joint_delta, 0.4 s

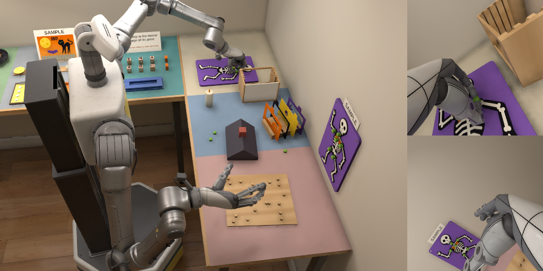R joints -9 26 54 144 -122 60 -93, 434 -403 295, 84 54 3, 54 -84 0, 104, tips 9 -10 133, 25 112 135, 7 113 135, -11 113 131. L joints 69 78 -84 90 -113 35 -137, 677 387 22, 7 -1 -100, -100 2 -7, 1, tips 18 -38 123, 19 -64 124, 7 -47 72, -11 -45 64. Torso joints 633. Base. Camera 148 -1020 1233, 16 64 -75, 97 -25 0

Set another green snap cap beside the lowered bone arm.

L496496500496496497503499t501495499i500505497m500500500r500500500 B500500500
